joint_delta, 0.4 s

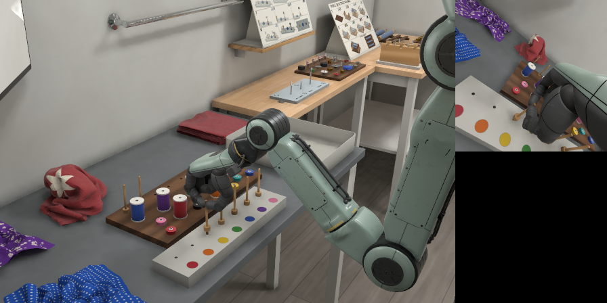R joints -30 2 130 -2 -90 1, 485 243 98, 8 3 -100, 88 46 8, 0, tips 22 45 128, 25 64 131, 8 53 76, -14 51 68. Torso joints 570. Base. Camera -435 684 701, 80 -43 -41, -47 -88 1

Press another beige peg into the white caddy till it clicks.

R502497496502506498501t502512494i503488492m500500500r500500500 B500500500
